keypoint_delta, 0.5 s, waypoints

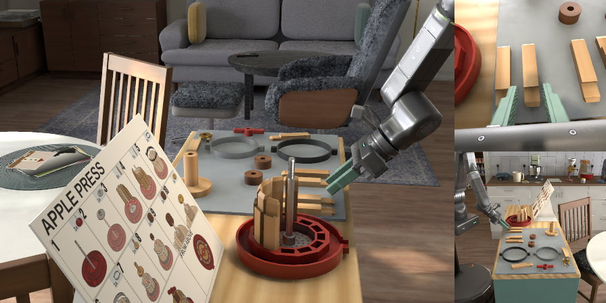R 221 507 1103, -70 71 11, 15 0 99, 33. Base. Camera 561, 0 36 93, 100 1 0

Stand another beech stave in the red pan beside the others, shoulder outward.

R492529502500501500500501500 B500500500
